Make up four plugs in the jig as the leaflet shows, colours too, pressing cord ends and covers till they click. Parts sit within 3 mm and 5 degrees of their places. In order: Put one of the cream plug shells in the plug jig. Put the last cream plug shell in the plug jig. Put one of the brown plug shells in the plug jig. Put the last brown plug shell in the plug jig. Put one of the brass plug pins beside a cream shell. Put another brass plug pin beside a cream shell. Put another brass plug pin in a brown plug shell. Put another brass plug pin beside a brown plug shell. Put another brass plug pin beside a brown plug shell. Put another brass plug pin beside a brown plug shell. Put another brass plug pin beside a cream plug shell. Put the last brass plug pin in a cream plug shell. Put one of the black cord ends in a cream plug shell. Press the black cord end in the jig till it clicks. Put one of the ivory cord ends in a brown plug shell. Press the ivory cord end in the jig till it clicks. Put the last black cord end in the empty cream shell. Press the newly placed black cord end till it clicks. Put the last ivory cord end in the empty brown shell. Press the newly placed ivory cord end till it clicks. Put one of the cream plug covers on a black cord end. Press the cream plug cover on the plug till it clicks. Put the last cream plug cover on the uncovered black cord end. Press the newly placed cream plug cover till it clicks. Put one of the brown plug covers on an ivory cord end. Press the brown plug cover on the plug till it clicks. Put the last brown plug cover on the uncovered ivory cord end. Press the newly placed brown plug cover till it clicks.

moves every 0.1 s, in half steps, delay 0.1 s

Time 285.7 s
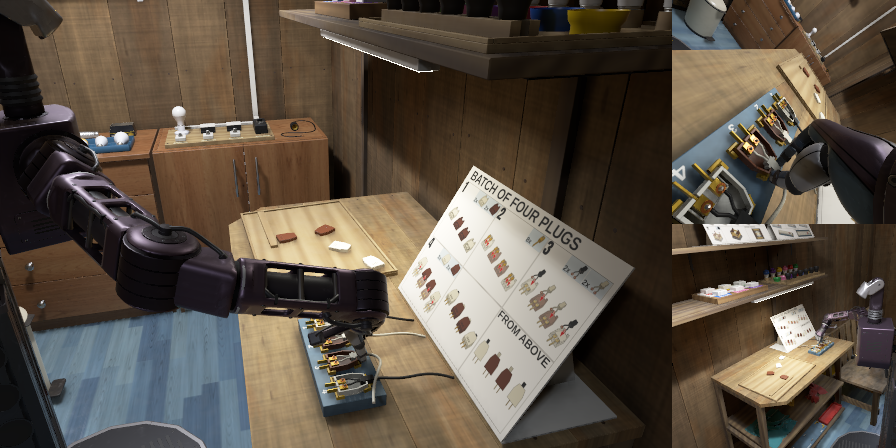C525 R509636414520598506475499597001t513529605i514547606m506536557r492535551l482534546e447573377

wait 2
Rt500503499i500497499
Rt500501500i500499500
Rt500498500i500502500
Rt500496500i500504500
Rt500495500i499507500m500500501r500500501l500500501
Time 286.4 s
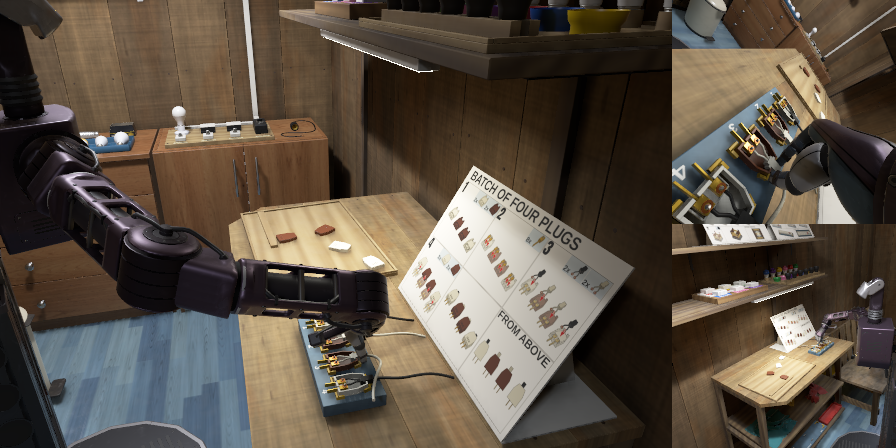C525 R509636414520598506475499597003t512527605i513548606m506536557r492535551l482534546e447573377

Ri499507500m500499503r500499502l500499502
Rt500499500i499506499r500499503l500499502
Rt501501500i500502500m500499503l500499502
R498496501i500499500m500500502
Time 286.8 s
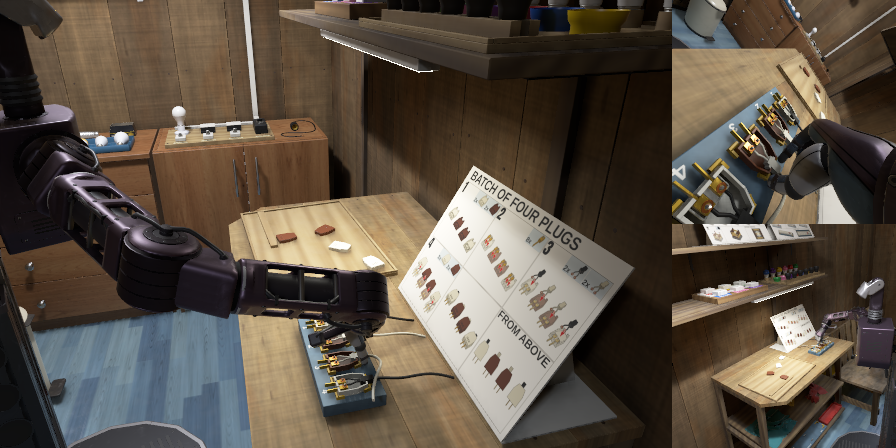C525 R509636414520598506475499597010t512523605i513555605m506536559r492534553l482533548e447573377

R498492501t500501500r499500502l500500502
R499484502l500500501
R499478502m500501501r500500501
R499480502
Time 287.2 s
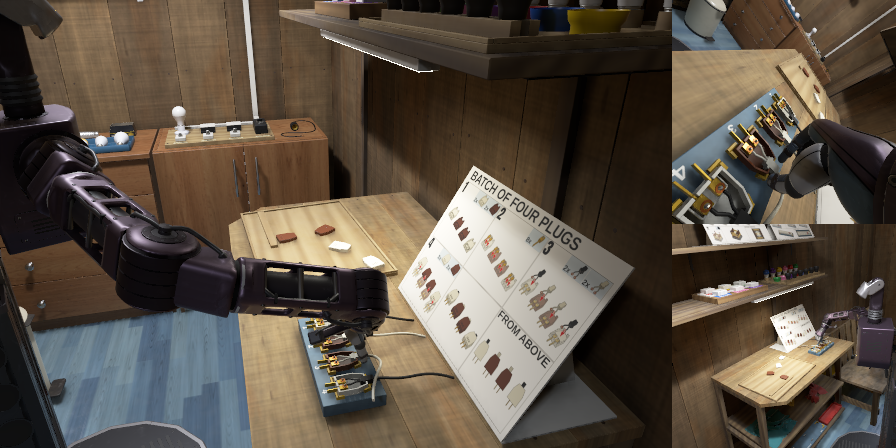C525 R509635414520598506475499597008t513524605i513554605m506536561r491534555l482533550e447573377

R498488501
hold
hold
hold
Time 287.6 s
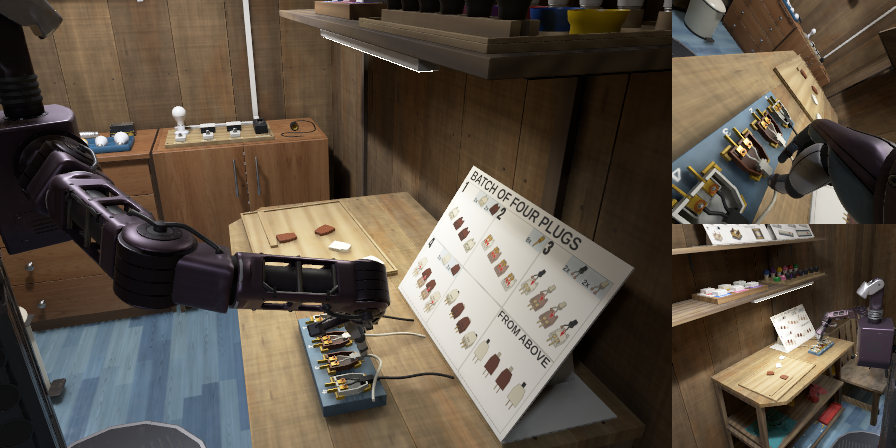C525 R509632414520598506475499597008t512524605i513554605m506536562r492534555l482533550e447572376

R498482515501502502500t500489500i500511500
R497466536501506502500t500486500i500514500
R493470574501514504500
R490484610502520506500
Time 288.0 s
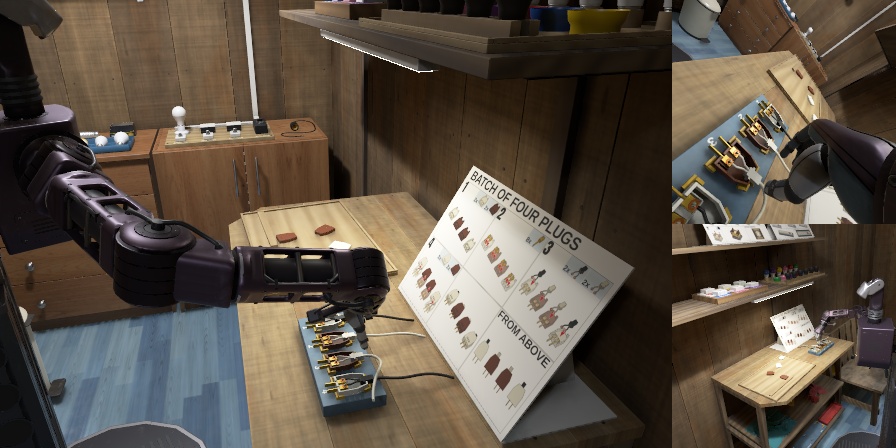C525 R509628419519598506478499597024t512514605i513565606m506536562r492534555l482533550e447571376

R488496634502524508500
R487498640502524508500e530516535
R486500642503526510500
R488498642502526508500
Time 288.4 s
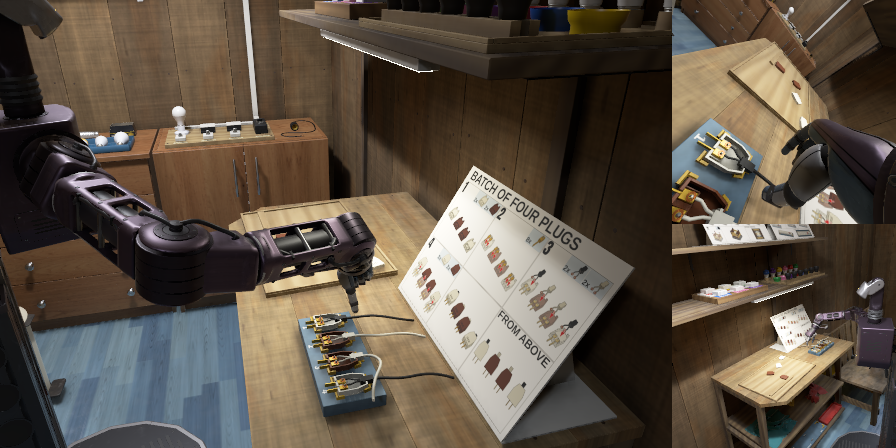C525 R506627449513599504497497600029t512511605i513568605m506536562r492534555l482533550e453574383

R486500642502526508500
R488498642502526508500
R486498642500526508500
R486498642500526508500e540514595
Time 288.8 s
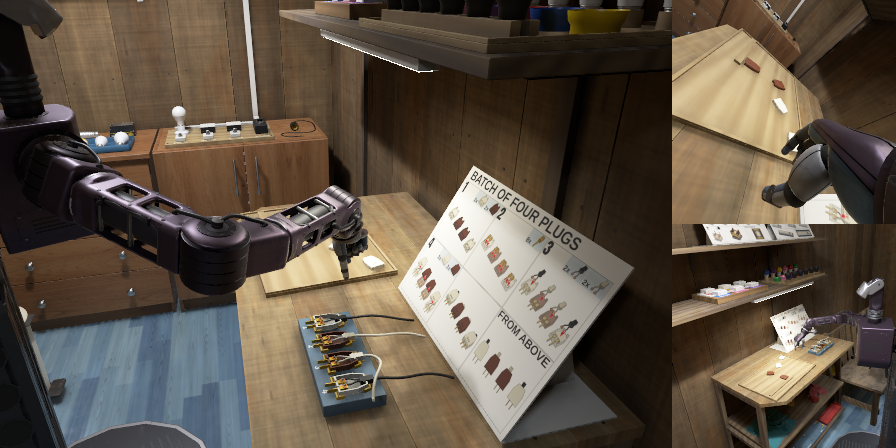C525 R504627474508600503513496599029t512511605i513568605m506536562r492534555l482533550e459579395

R486500642500526506500e536510606
R487498638500526506500e530508612
R488500625500524506500
R490504610500522506500
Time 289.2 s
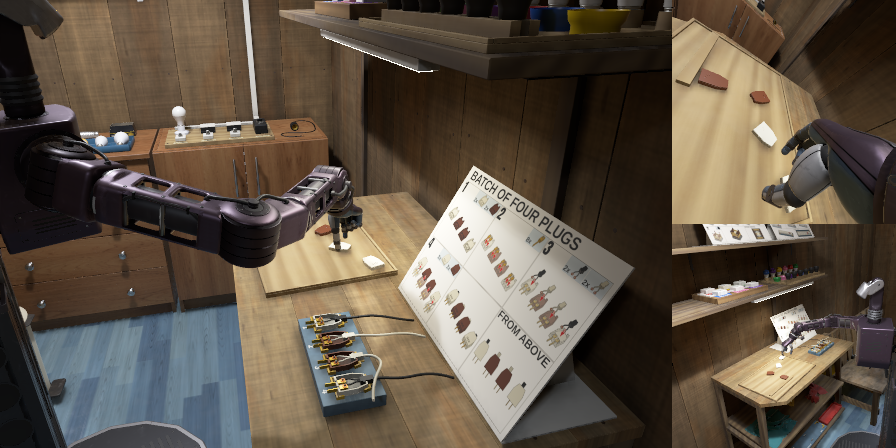C525 R501627503503600501530498595029t512511605i513568605m506536562r492534555l482533550e467581417

R492518587499516504500
R494530562499512502500
R495538535
R497534513500504500500
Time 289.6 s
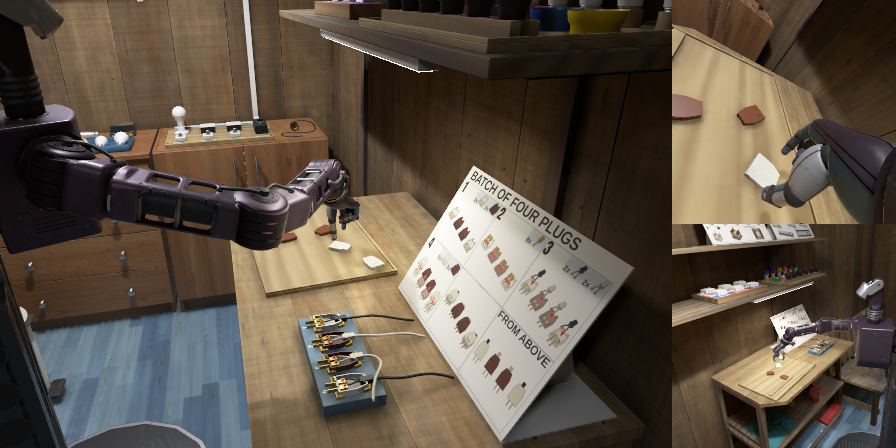C525 R500632520500600500540500591029t512511605i513568605m506536562r492534555l482533550e468584435

R498522501
R498508499
hold
hold
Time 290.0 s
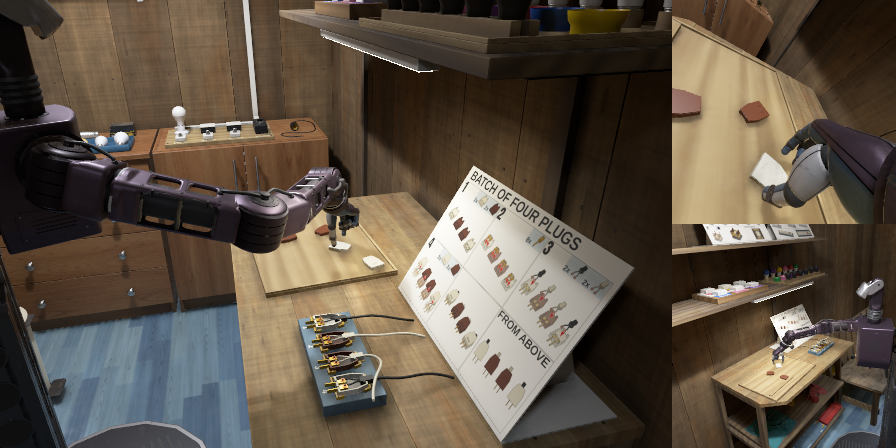C525 R500636520500600500541500591029t512511605i513568605m506536562r492534555l482533550e467586437

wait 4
R496506499
R496516499499500498500
R496520499
R498520501
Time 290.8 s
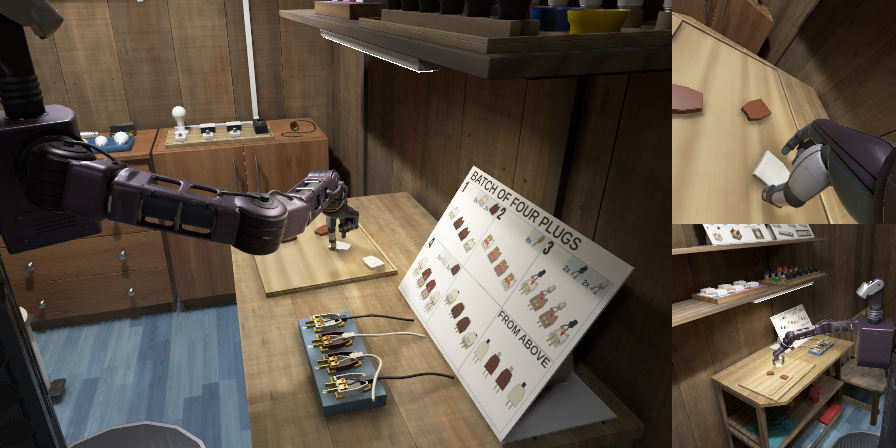C525 R499638520500600500541500591029t512511605i513568605m506536562r492534555l482533550e466588437

R498516501
R498510501
hold
R498500501
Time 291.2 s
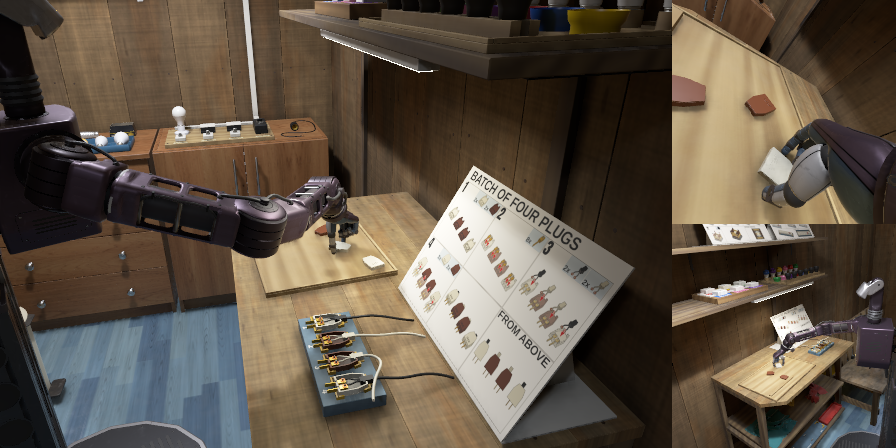C525 R499641520500600500541500591029t512511605i513568605m506536562r492534555l482533550e466589437

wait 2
Rt500507500i500495500
hold
Rt500507500i500495500
Rt500505500i500495500
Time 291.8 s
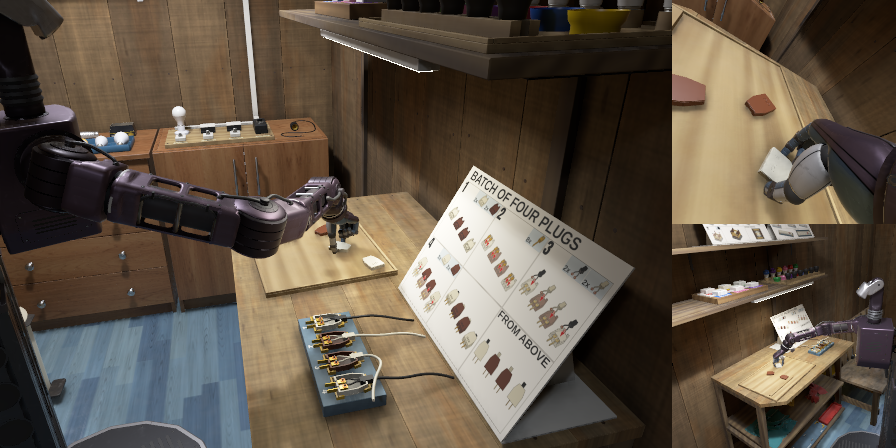C525 R499641520500600500541500591022t512516605i513564605m506536562r492534555l482533550e466589437

Rt500501500i500499500
Rt500505499i500494499m500500499r500500499l500500499
R498496501t501506499m500500497r500500497l501500498
R498490501t501507499i501492499
R498480501i501493499m500500497l501500498
R498470499m500500497r500500498l500500498
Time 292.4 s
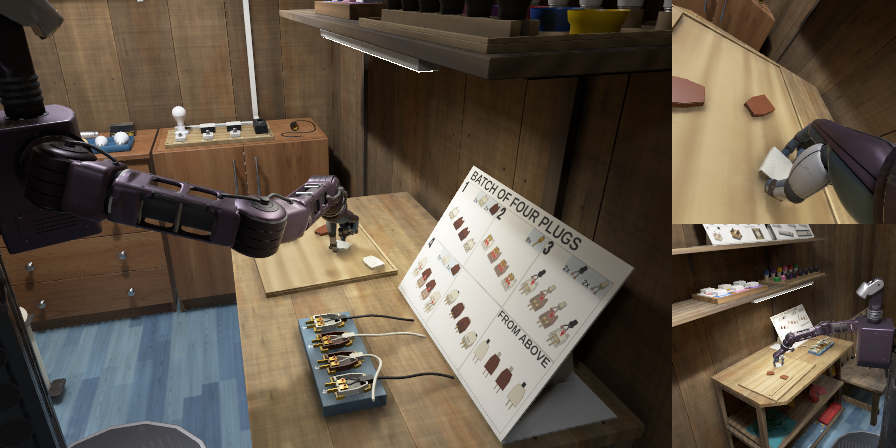C525 R499640520500600500541500591019t513517605i513562605m506536559r492534553l483533548e466589437

R498470499
R496482501
Rt500507498m500501499r500501499l500501499
hold
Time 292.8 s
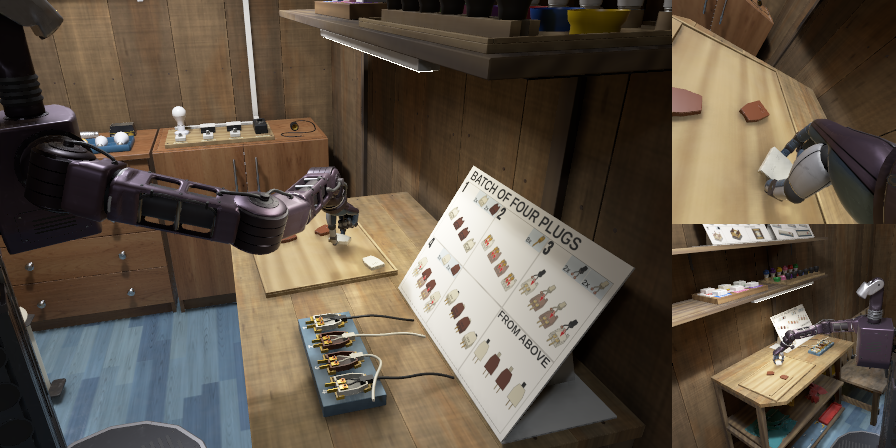C525 R499635520500600500541500591019t513517605i513562605m506536557r492534551l482533546e467586436

hold
Rt500507499r499501499l500501499
hold
hold
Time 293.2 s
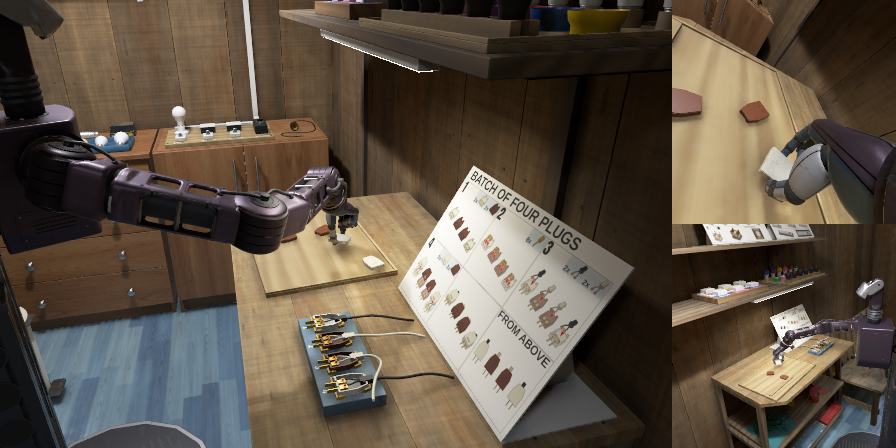C525 R499635520500600500541500591020t512517604i513562605m506537556r492535550l482534545e467586437

hold
hold
R497478495500498500500
R495458483500496500500
R494454448500488500500
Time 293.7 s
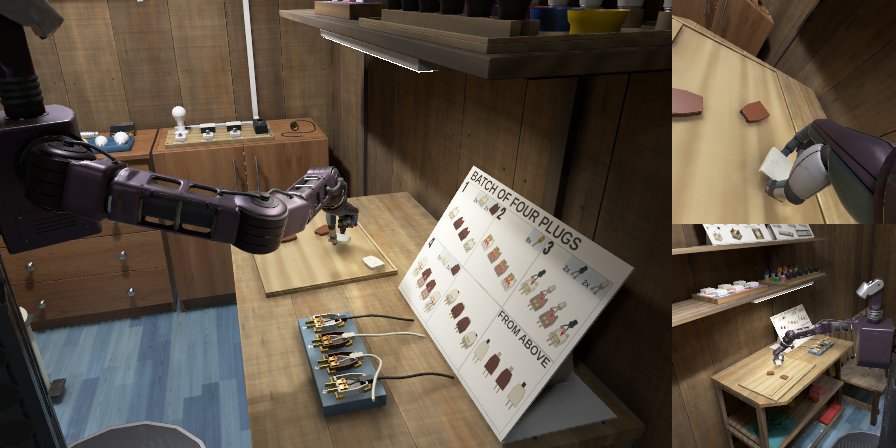C525 R499634520500600500541500591020t512517604i513562605m506537556r491535550l482535545e467586436

R492468409500480500500e503476408
R489484381500472500500
R487494371500470500500
R488498369501468502500
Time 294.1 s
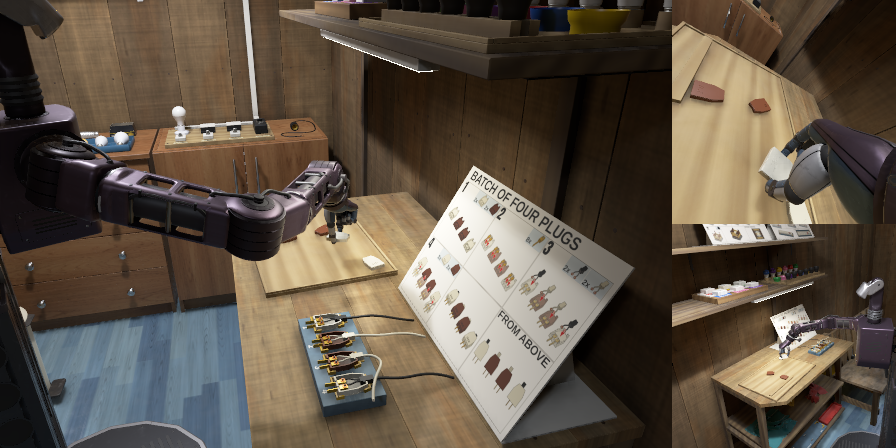C525 R498627504501600500529500596020t512517604i513562605m506537556r491535550l482535545e467582420

R489500371501468502500
R488500369501468502500
R488500369500470500500
R489500373500470500500
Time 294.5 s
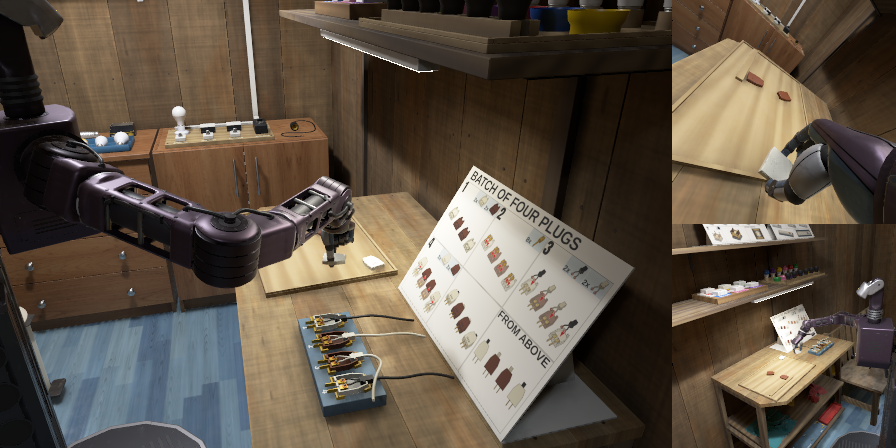C525 R496627477501600501507499600020t512517604i513562605m506537556r491535550l482535545e461579398

R490500376500470500500
R490500385499472502500
R492500399499476502500
R493506419500480500500
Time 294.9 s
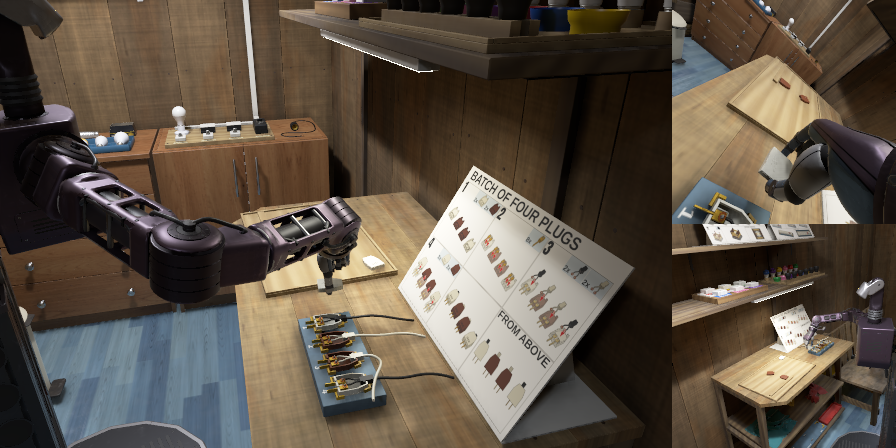C525 R494627452501600501487499599020t512517604i513562605m506537556r491535550l482535545e453575383

R494514439500484500500
R495522466
R498528486
R498520501
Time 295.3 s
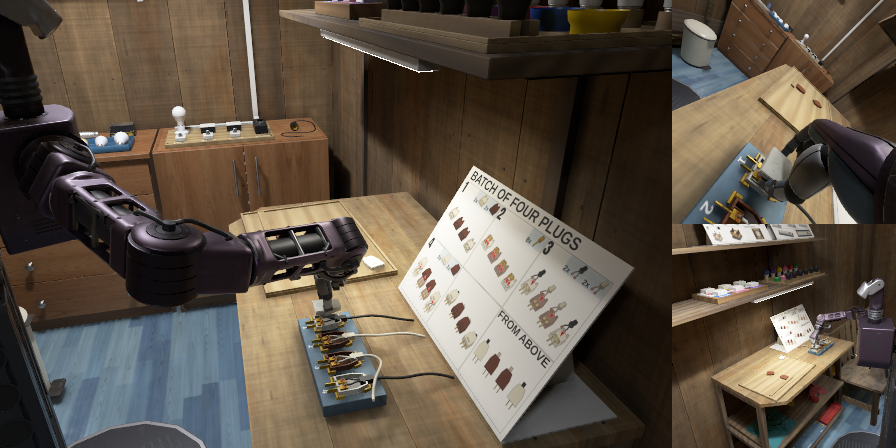C525 R493630438500600502476498597020t512517604i513562605m506537556r491535550l482535545e449573379

hold
hold
hold
R500498500
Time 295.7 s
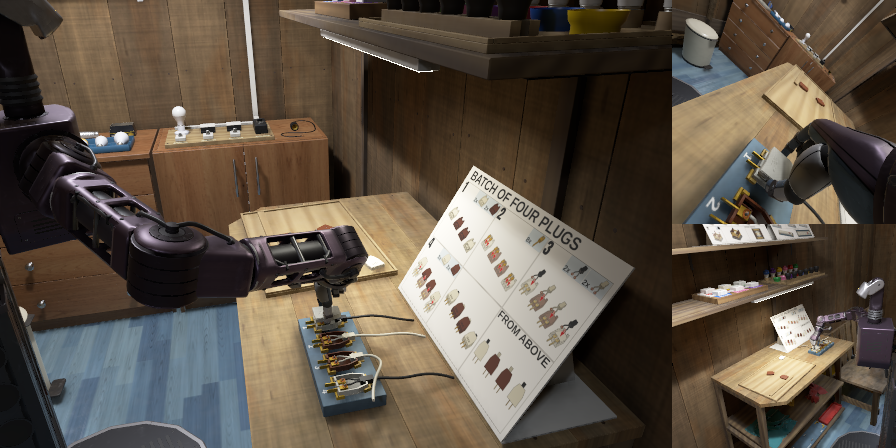C525 R493633438500600501476499597020t512517604i513562605m506537556r491535550l482535545e449573379

hold
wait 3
R499502502
R497506503499500498500
R496508501
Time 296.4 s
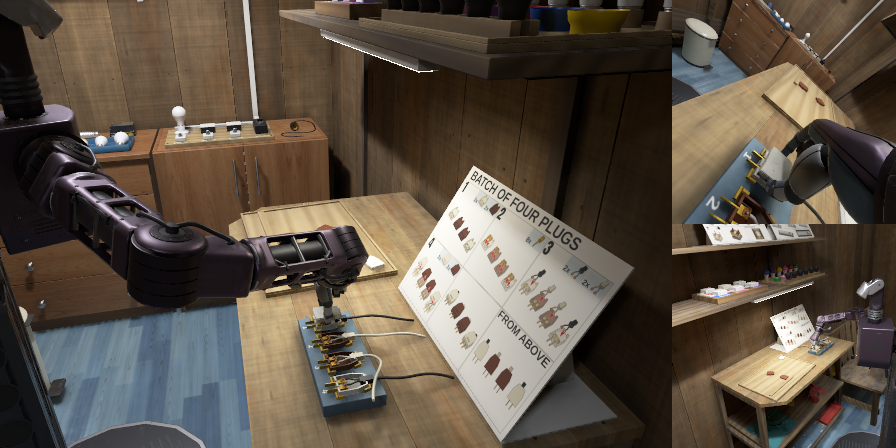C525 R494633438500600501476499597020t512517604i513562605m506537556r491535550l482535545e449574379

R498508501
hold
R499504502
R498502501
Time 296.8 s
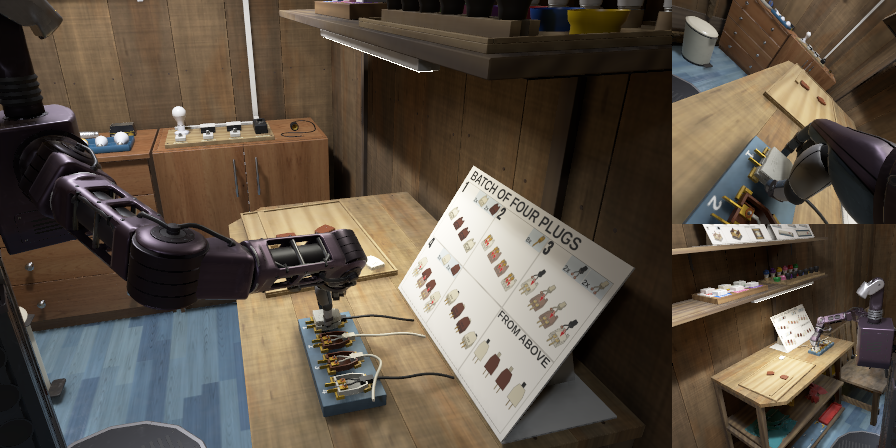C525 R493634438501600501476499597020t512517604i513562605m506537556r491535550l482535545e449574379

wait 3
Rt500503500i500497500
Rt501500500i500499500
Rt500498500i500502500
Rt500496500i500504500
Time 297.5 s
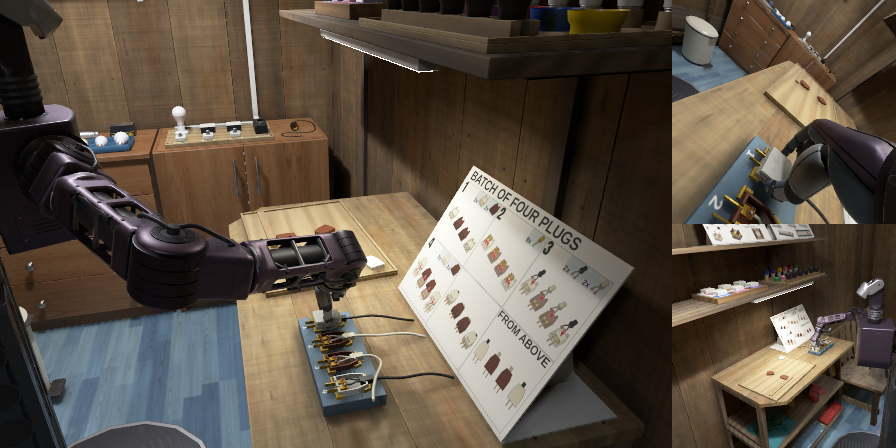C525 R493635438501600501476499597021t512517605i512563606m506537556r491535550l482535545e449574379

Rt500496500i500504500
Rm500500501r500500501l500500501
Rt500498500m500499503r500500502l500499502
Rm500499504l500499503
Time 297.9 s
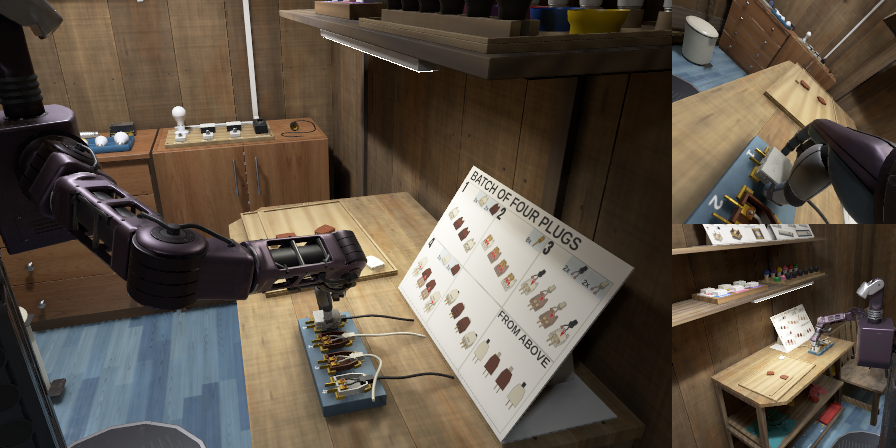C525 R493635438501600501476499597027t512513605i512567606m506537556r491535550l482535545e449574379

R499496502m500500504r500500502l500500502
R499494502m500500503l500500501
R498488501r500500502l500500501
R498484501
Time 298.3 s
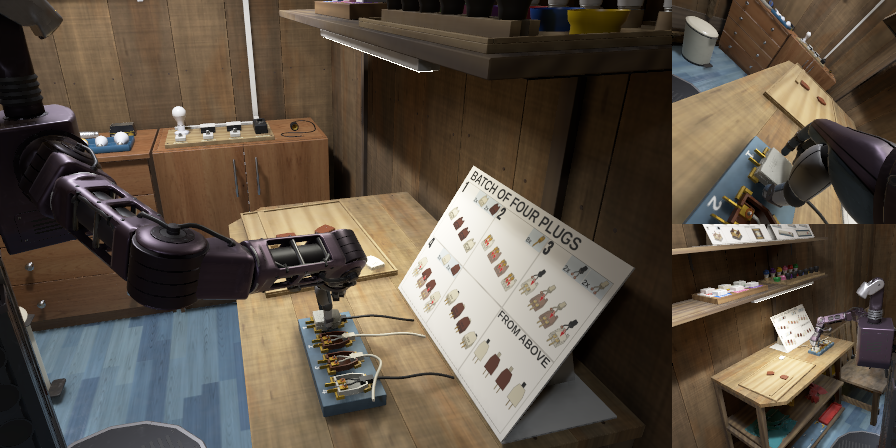C525 R493634438501600501476499597027t512512605i512567606m506537561r491535552l481534548e449574379

R498486501m500500501
Rr500500501l501500501
hold
hold
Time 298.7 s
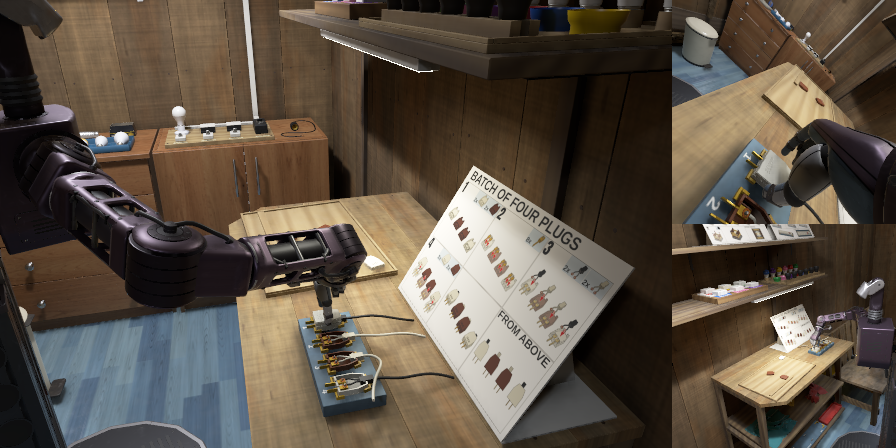C525 R493632438501600501476499597027t512512605i512567606m506537562r491535554l482534549e449573379

Rr500499501l500499501
R499498502
R501498504
hold
Rl501500500
R498500501
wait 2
R503496489496500499500
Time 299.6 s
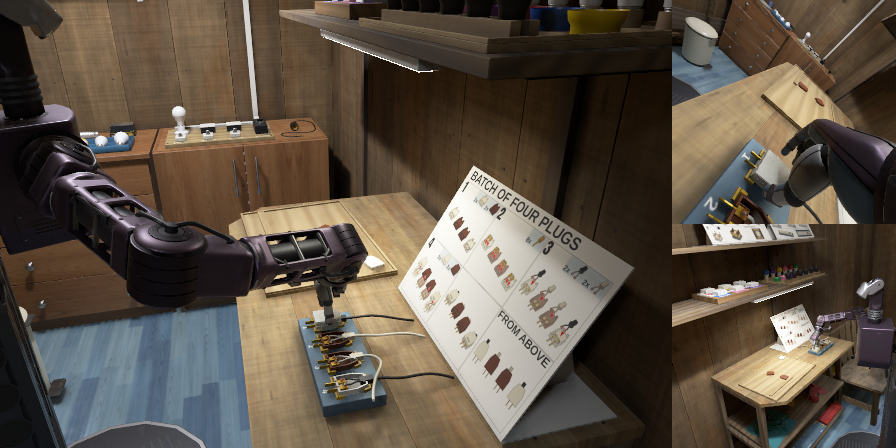C525 R494632438501600501476499597027t512512605i512567606m506537562r491534555l482533550e449573379

R506492478489500497500
R509492473487500497500
R507494473487500497500
R504502484491500498500
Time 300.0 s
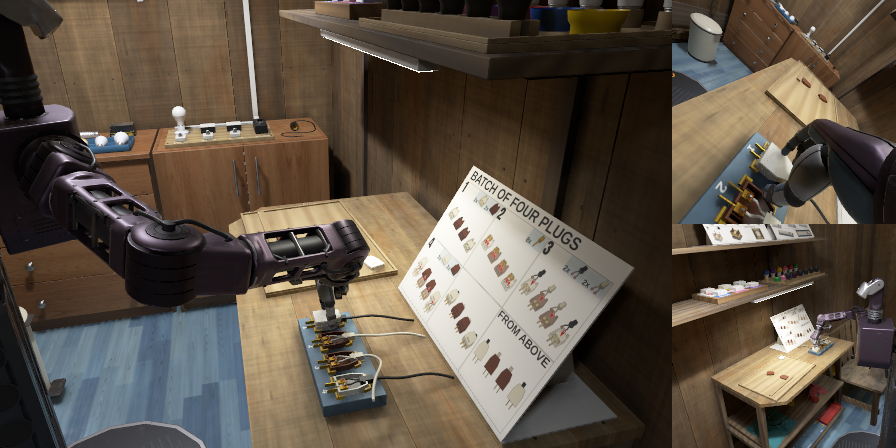C525 R495631434502600496476505597027t512512605i512567606m506537562r491534555l482533550e449572379

R501508496
R498512501
R498516501
R498520501
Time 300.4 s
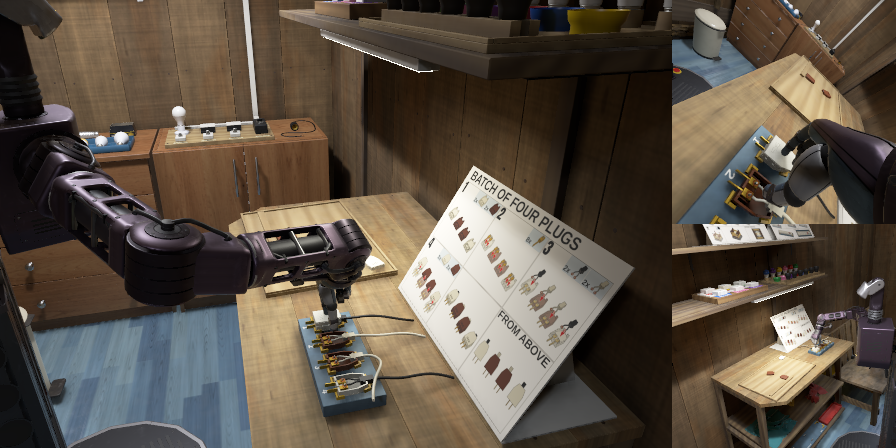C525 R496631432503600492476508597027t512512605i512566605m506537562r491534555l482533550e449572379

R500522500
R499522498
R499520498
R499510498i501502501
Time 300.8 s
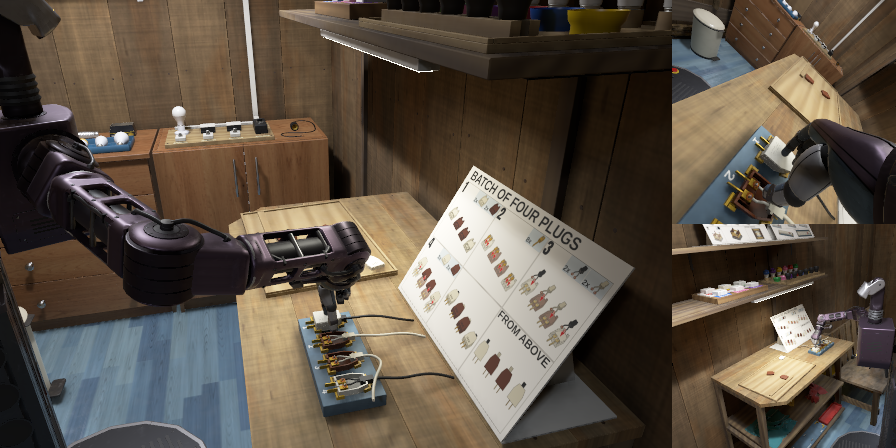C525 R496632433503600494476507597026t512512605i512565605m506537562r491534555l482533550e449573379

R499500498i501503501
R500492500
R498486501
R497488503
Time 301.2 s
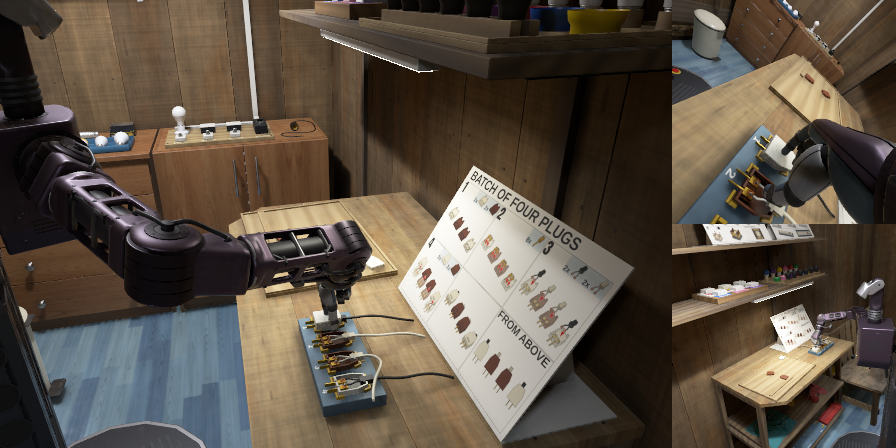C525 R496631432503600493476508597028t512512605i513568606m506537562r491534555l482533550e449572379

Ri500499500
hold
hold
R495502512504500501500
R490504525511500501500
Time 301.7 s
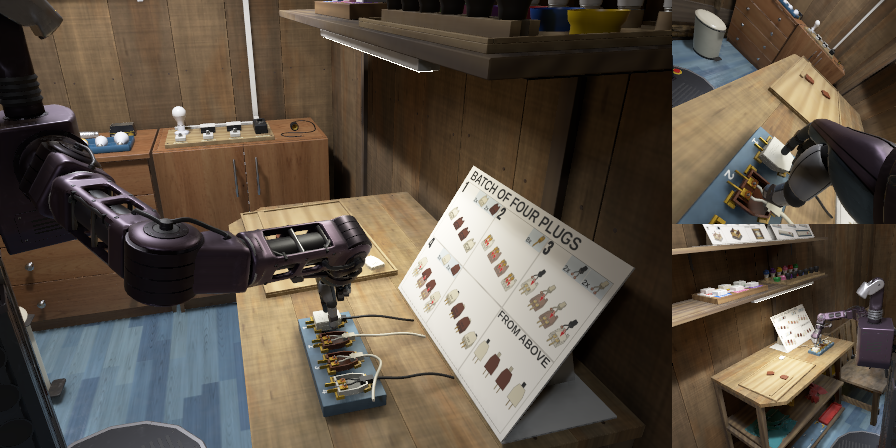C525 R496630432503600492476508597027t512512605i513567606m506537562r491534555l482533550e449572378

R488506532513500503500
R489506528513500503500
R492512519509500502500
R496518507
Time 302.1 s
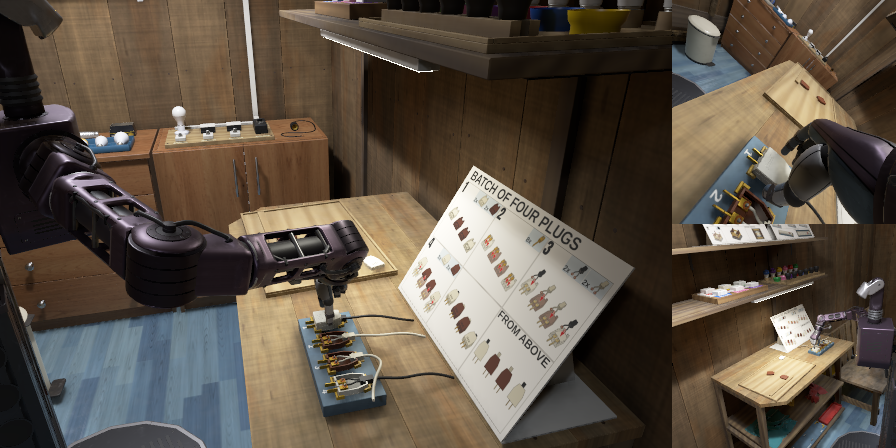C525 R494631438501600500476500597027t512512605i513567606m506537562r491534555l482533550e449573379

R499518502
R500512500
R498506501e502494501
hold
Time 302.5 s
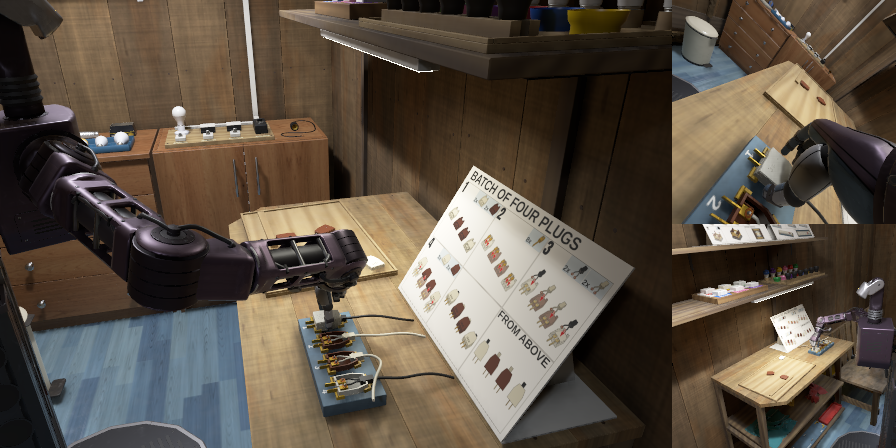C525 R494635438501600501476499597027t512512605i513567606m506537562r491534555l482533550e449574379

hold
hold
Rt501505500i500495500
hold
Rt500505500i500494500
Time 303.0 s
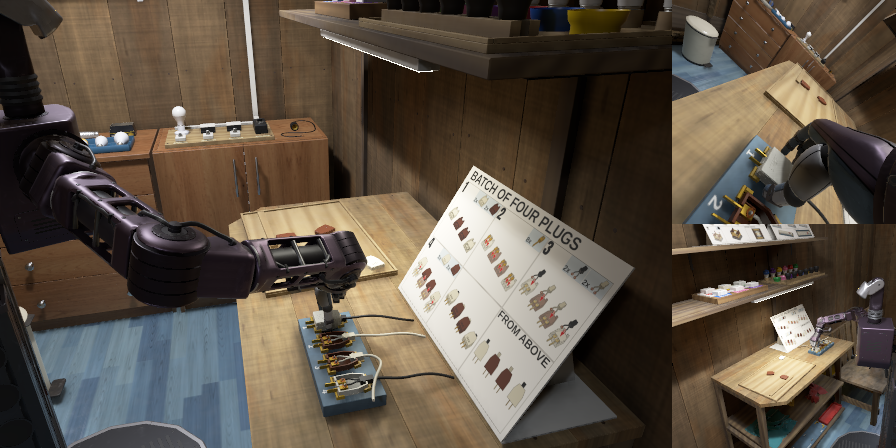C525 R493635438501600501476499597026t512513605i513566606m506537562r491534555l482533550e449573380

Rt500504500i500493500
Rt500501499i500497499
Rt500506499i500493498m500500499r500500499l500500499
Rt501508499i501492498m500500497r500500497l500500498
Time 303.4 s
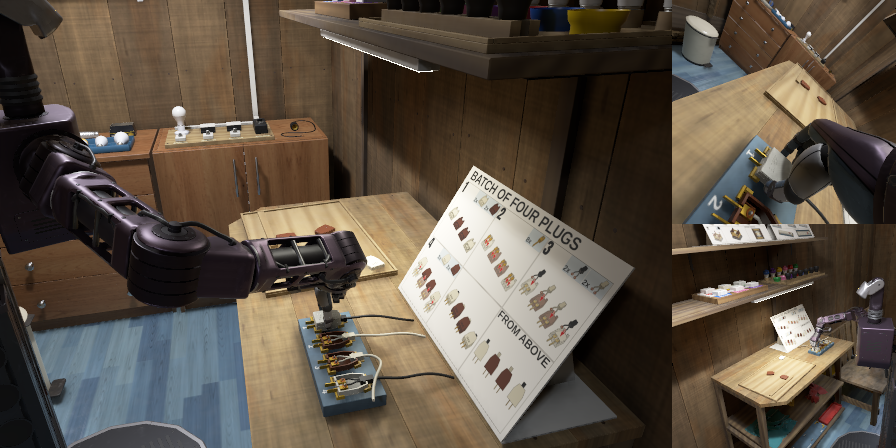C525 R493635438501600501476499597021t513516605i513562606m506537562r491534555l482533550e449573380

R500498500
R499496498m500500497l501500498
Rm500500497r500500498l501500498
R498496501t500507499r500500498
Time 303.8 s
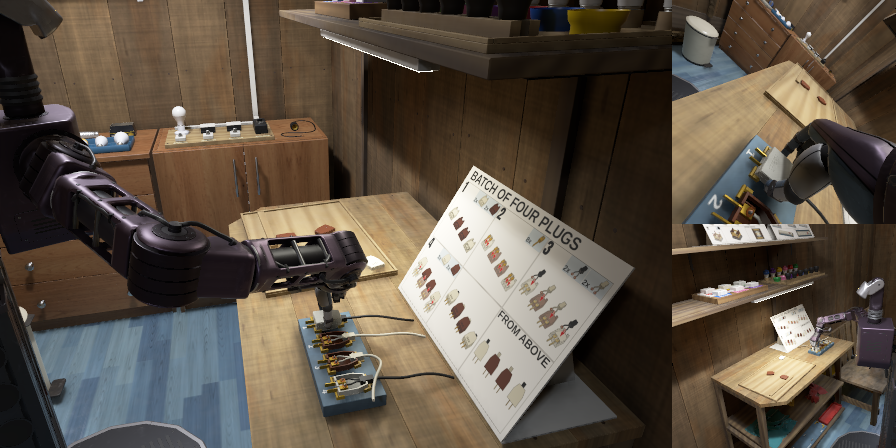C525 R494635438501600501476499597020t513517605i513561605m506537559r491534553l482533548e449573379

R499496502
R499496502m500500497r500500498l500500498
R499496502
hold
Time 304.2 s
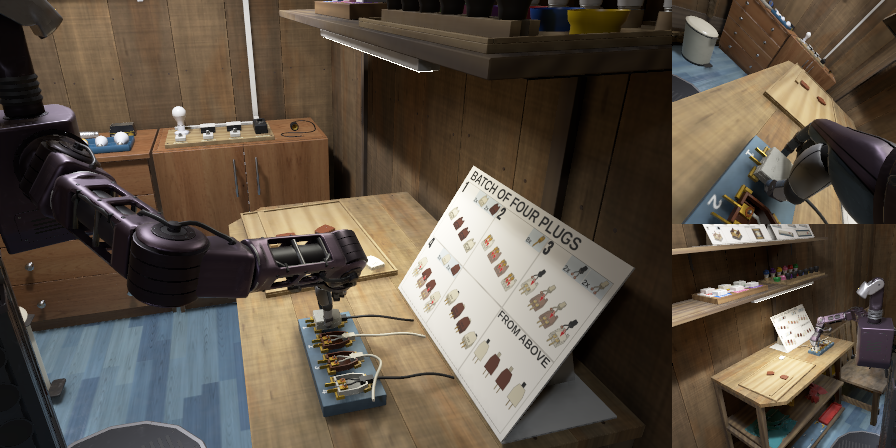C525 R494634438501600501476499597019t513517605i513561605m506537556r492534551l482533546e449573379

hold
hold
Rm500501500r500501499l500501499
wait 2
R499502502
R499504502
R498504501
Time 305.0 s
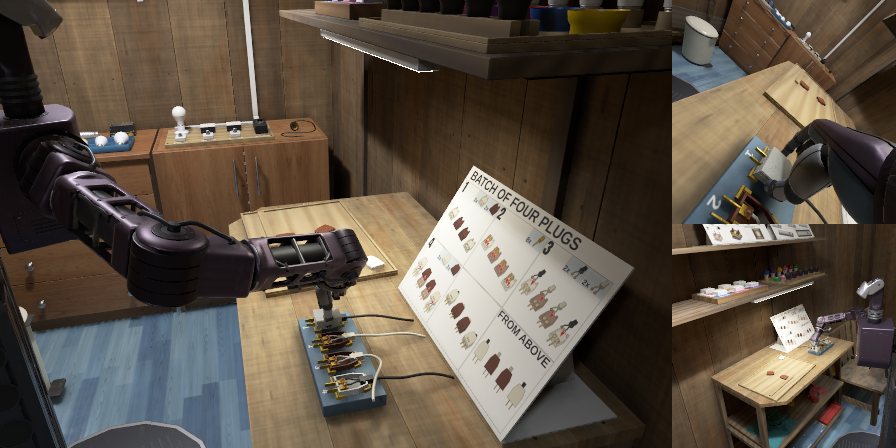C525 R494634438501600501476499597020t513517605i513561605m506538554r492535549l482534544e449573379

R498502501
hold
hold
Rt500505499i500494499r500501500l500501500
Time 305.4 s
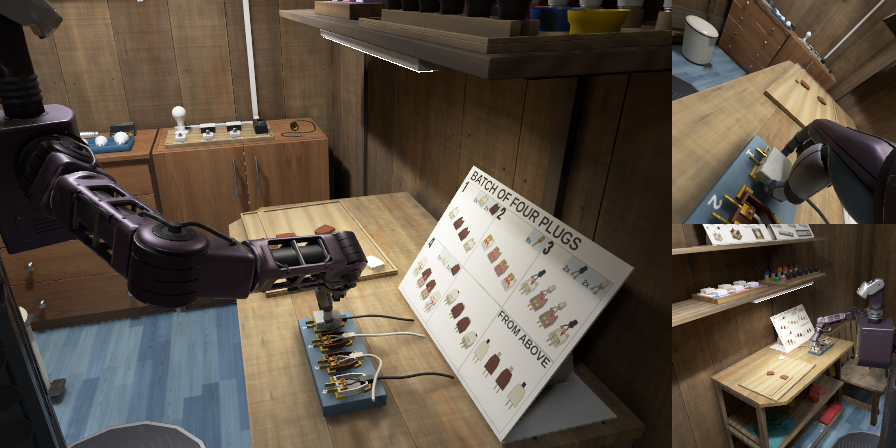C525 R494635438501600501476499597020t513517605i513561605m506538554r492535549l482534544e449573380

Rt500502500i500498500l500501500
Rt500499500i500501500r500499500l500499500
Rt500497500i500503500r500499500l500499500
Rt500495500i500505500
hold
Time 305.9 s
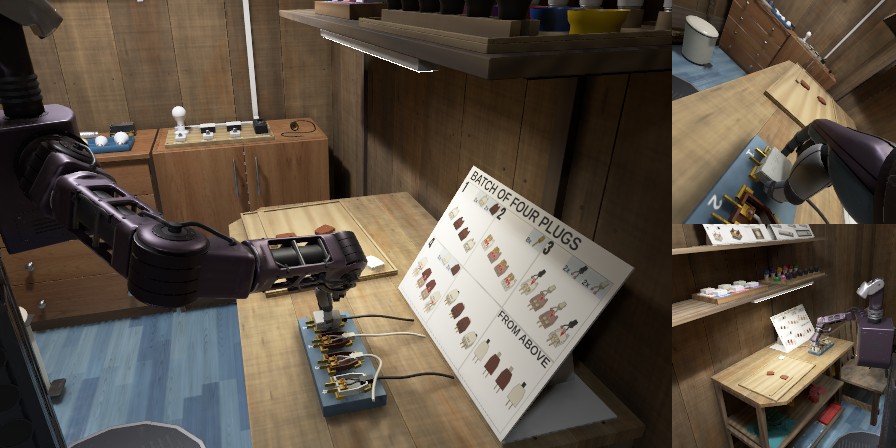C525 R494635438501600501476499597023t513515605i513563605m506538554r492534549l482534544e449573380

Ri500502500m500499503r500500502l500500501
Rt500499500m500500505l501500503
Rm500500505r500501504
R499494502m500500504r500500503l500500501
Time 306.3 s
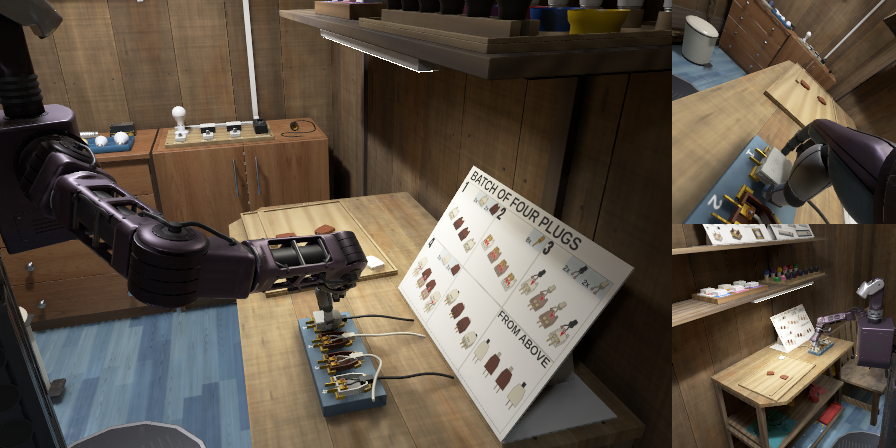C525 R494635438501600501476499597028t513511605i513567605m506537557r492534550l482533545e449573380

R499488502m500499503r500500503l500500501
R498480501l500500501
R498478501r500500502
R498484501l500500501
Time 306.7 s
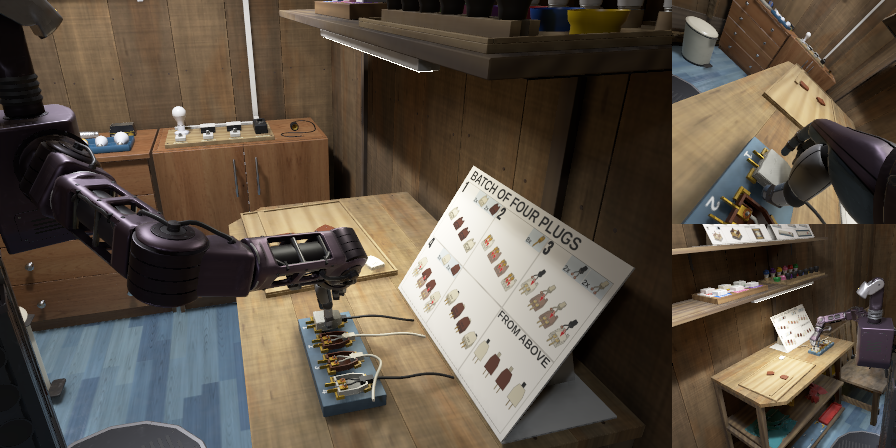C525 R494632438501600501476499597028t513511605i513567605m506536562r492534554l482533547e449572379

Rl500500501
Rl500500501
Rl500500501
hold
R503492512501498498500t500493500i500508500l500500501
